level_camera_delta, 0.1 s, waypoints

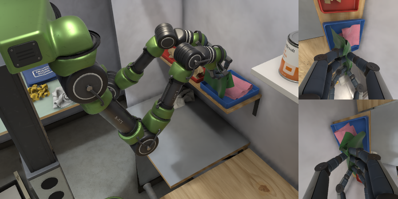R 241 650 921, 40 82 41, -80 53 -27, 0, tips 0 -9 144, 12 8 146, -12 6 148. L 212 651 988, 59 81 -3, 76 -54 37, 0, tips 0 6 145, 12 -11 146, -12 -7 149. Base. Camera 1997, -4 64 77, 100 7 0

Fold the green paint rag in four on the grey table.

R443514483494500513500t500513494i500490496m500485493 L443514484494500513500t500485492i500509496m500517491 B500500500
